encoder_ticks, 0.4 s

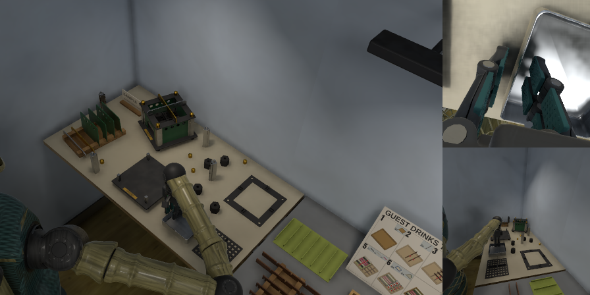R joints 128 108 54 133 -98 -98 68, 415 -538 811, 0 1 -100, -65 -76 0, 30. Torso joints 535. Base. Camera -675 -595 2332, 69 -7 -72, -2 -100 8
3502,3282,2662,3556,938,936,2823,30,535,0,0,2048

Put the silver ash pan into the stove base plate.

3502,3281,2661,3555,938,937,2823,2,535,0,0,2048
